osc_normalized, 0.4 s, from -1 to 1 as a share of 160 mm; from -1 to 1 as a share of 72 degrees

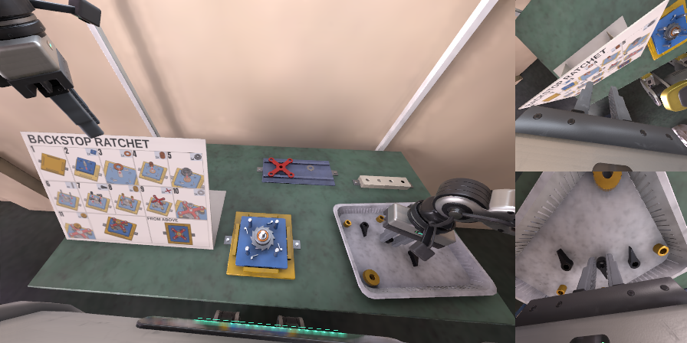R 298 -340 29, 0 1 -100, 38 92 1, 19. L 345 303 331, 0 0 -100, -73 -68 0, 30. Base. Head 4 50. Camera 117 5 502, 64 4 -77, 7 -100 0

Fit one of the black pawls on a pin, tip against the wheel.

[-0.032, 0.229, 0.375, 0.001, 0.004, -0.138, 1.00, 0.000, 0.000, 0.000, 0.000, 0.000, 0.000, 0.46, 0.000, 0.000, 0.000, 0.000, 0.000]
